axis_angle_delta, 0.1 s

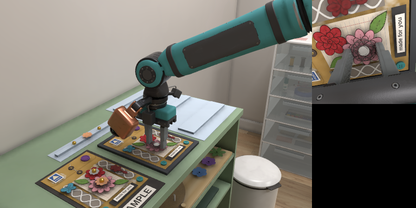R 594 -21 20, 0 1 -100, -98 19 0, 40. Camera 290 671 494, 36 -83 -42, -92 -39 -2

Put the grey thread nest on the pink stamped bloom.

position: 0.0 -0.1 0.0; gripper: 5.5
